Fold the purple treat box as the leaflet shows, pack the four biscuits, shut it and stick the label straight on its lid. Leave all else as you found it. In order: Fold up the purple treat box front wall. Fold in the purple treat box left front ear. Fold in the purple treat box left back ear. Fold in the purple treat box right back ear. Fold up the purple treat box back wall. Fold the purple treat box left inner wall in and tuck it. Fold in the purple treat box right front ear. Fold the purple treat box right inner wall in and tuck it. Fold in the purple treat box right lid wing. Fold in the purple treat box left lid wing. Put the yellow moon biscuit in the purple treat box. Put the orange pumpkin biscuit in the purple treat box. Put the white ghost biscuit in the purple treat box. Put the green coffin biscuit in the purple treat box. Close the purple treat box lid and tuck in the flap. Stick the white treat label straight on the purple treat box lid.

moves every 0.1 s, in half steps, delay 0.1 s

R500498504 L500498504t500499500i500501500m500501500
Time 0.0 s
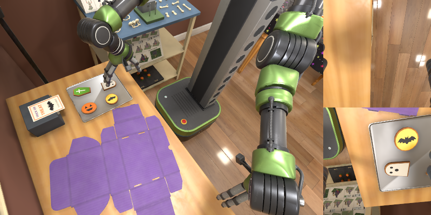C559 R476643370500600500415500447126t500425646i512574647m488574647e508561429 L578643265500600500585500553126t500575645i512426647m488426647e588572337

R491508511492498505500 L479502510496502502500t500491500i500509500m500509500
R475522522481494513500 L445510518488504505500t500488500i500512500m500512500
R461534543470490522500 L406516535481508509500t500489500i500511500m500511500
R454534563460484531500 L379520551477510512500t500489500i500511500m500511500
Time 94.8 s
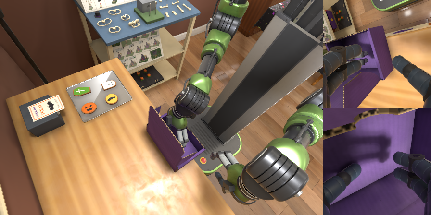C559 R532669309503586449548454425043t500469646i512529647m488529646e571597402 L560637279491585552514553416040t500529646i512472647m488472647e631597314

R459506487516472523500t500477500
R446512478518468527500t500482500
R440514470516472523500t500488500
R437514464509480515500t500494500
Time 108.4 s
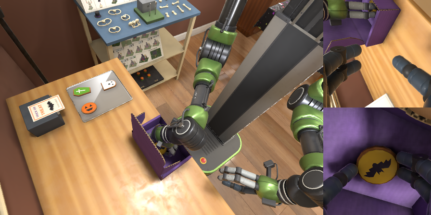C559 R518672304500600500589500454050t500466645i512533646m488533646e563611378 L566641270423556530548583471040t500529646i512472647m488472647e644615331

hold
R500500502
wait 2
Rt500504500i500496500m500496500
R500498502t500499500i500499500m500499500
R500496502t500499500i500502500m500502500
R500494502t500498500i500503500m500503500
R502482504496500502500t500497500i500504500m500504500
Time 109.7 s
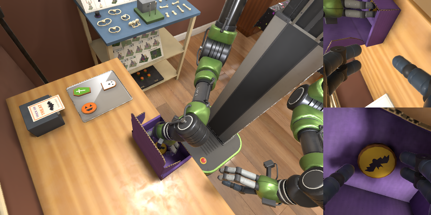C559 R518667305497600494589500454060t500461645i512538647m488538647e564612381 L566641270423556530548583471040t500529646i512472647m488472647e644615331

R489400593463500519500m500501500
R467426631475500514500
R445454654486502507500
R424476666500506500500
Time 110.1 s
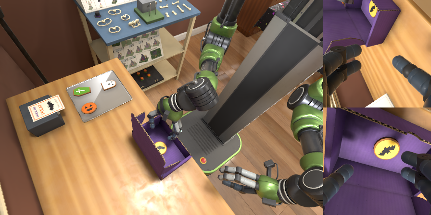C559 R517651317486595474589500454062t500460645i512539647m488539647e571616402 L566641270423556530548583471040t500529646i512472647m488472647e644615331

R408490667510512493500
R397498662517516491500
R391502654521518488500
R383506635523522488500
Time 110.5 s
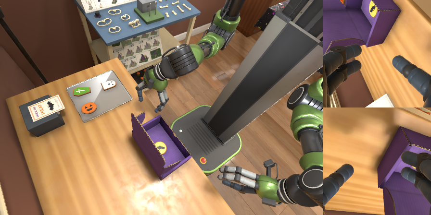C559 R502648344488596476587499450062t500460645i512539647m488539647e577616413 L566641271423556530548583471040t500529646i512472647m488472647e644615331

R377510603521526488500
R367516548517534489500
R357522496513544489500
R351526457511550489500
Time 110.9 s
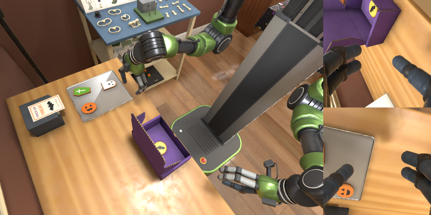C559 R483650363492599488579499438062t500460645i512539647m488539647e570616406 L566641271423556530548583471040t500529646i512472647m488472647e644615331

R349526439511552491500
R355524438509552491500
R363522440510548493500
R384518450508542493500
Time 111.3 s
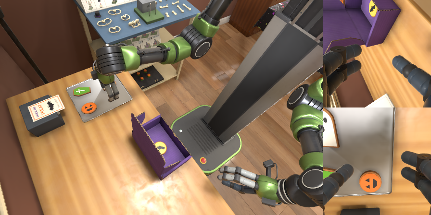C559 R458655355497600496558498418062t500460645i512539647m488539647e542609389 L566641270423556530548583471040t500529646i512472647m488472647e644615331

R409514458506532496500
R442508474502522498500
hold
hold
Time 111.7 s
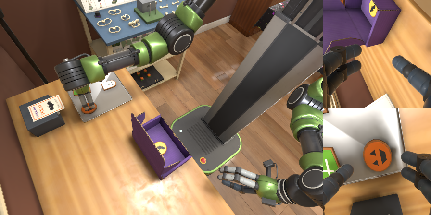C559 R440658347500600500539500408062t500460645i512539647m488539647e521593376 L566641270423556530548583471040t500529646i512472647m488472647e644615331

hold
hold
hold
R500510500t500499500i500501500
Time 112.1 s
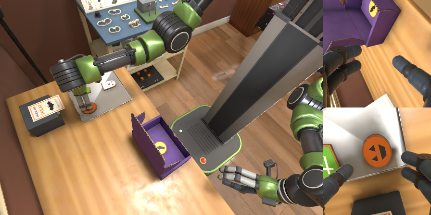C559 R439658347500600500537500407062t500460645i512539647m488539647e519591375 L566641271423556530548583471040t500529646i512472647m488472647e644615331

R500526500
R500546502
R502560502
R502562504
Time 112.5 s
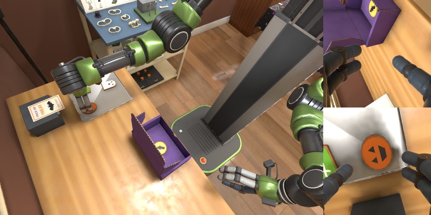C559 R439662347500600500538500407063t500459645i512540646m488539647e518591375 L566641270423556530548583471040t500529646i512472647m488472647e644615331

R502552502
R502536502
R502522502
R502510500
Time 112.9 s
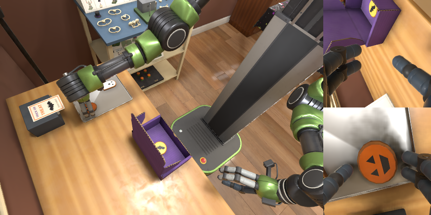C559 R439671347500600500537500407063t500459645i512540646m488539647e516587373 L566641270423556530548583471040t500529646i512472647m488472647e644615331

hold
hold
R502502502m500501500
hold
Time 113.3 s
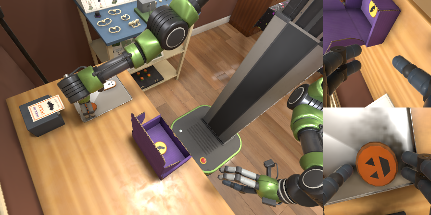C559 R439672347500600500538500407063t500459645i512539646m488539646e515586373 L566641271423556530548583471040t500529646i512472647m488472647e644615331

hold
Rt500505500i500495500m500495500
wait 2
Rt500505500i500495500m500495500
Rt500505500i500495500m500495500
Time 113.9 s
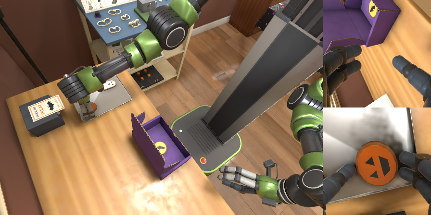C559 R439672347500600500538500407056t500463645i512536646m488535646e515586373 L566641270423556530548583471040t500529646i512472647m488472647e644615331

Rt500505500
Rt500499500i500495500m500500501
Rt500499500
Rt500503500i500499500m500498500
Rt500508499i500498500m500496499
Rt500511498i500496499m500494499
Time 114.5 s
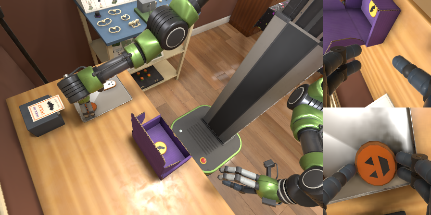C559 R439672347500600499538500407051t500464645i512532646m488533647e515586373 L566641270423556530548583471040t500529646i512472647m488472647e644615331

Ri500495499m500493499
R504498502i500493499
R504488502m500492499
R510466493
R521438478
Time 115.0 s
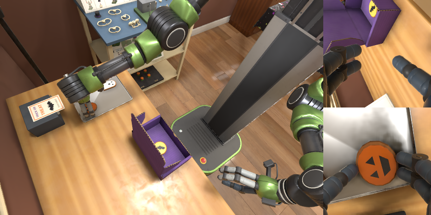C559 R439672347500600500538500407049t500467645i512532646m488533646e515587373 L566641270423556530548583471040t500529646i512472647m488472647e644615331

R542422471500496502500
R570420473498488504500
R597430489496480506500
R621446515493470509500
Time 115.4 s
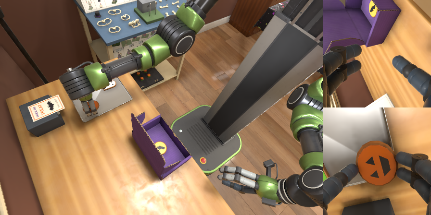C559 R446660342498600499541500409049t500467645i512532646m488533646e523594375 L566641270423556530548583471040t500529646i512472647m488472647e644615331

R635458540491464511500
R650466557489456511500
R659466567489452513500
R665468562489450515500
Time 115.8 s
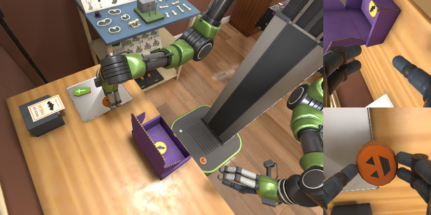C559 R468653348493599493559498419049t500467645i512532646m488533646e546610388 L566641270423556530548583471040t500529646i512472647m488472647e644615331

R662470551489452515500
R651476505487456515500
R633486456485460513500
R616494406483464511500 L500500500
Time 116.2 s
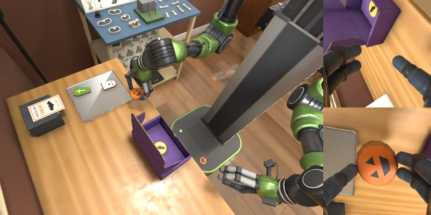C559 R494648353487598483578500438049t500467645i512532646m488533646e573617408 L566641271423556530548583471040t500529646i512472647m488472647e644615331

R601502374483470509500
R586506359484476507500
R574512358490484505500
R560514363496490500500
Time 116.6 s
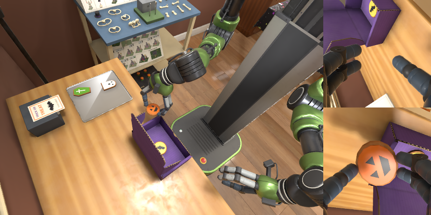C559 R510648333484595473588501452049t500467645i512532646m488533646e576617413 L566641270423556530548583471040t500529646i512472647m488472647e644615331

R549516370
R538514393502498498500
R528510420
R517504455
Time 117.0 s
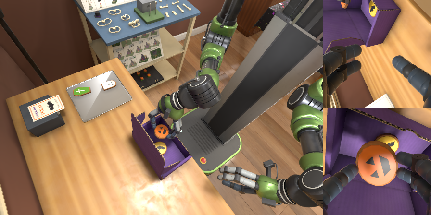C559 R518651312485595473589501454049t500467645i512532646m488533646e571616401 L566641270423556530548583471040t500529646i512472647m488472647e644615331

R509500479
hold
hold
hold
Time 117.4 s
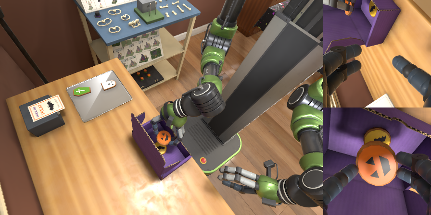C559 R520651308485595473589501454049t500467645i512532646m488533646e570616396 L566641270423556530548583471040t500529646i512472647m488472647e644615331

R498514496506500496500
R497532490515500491500
R493558482527500486500
R492574478535500481500
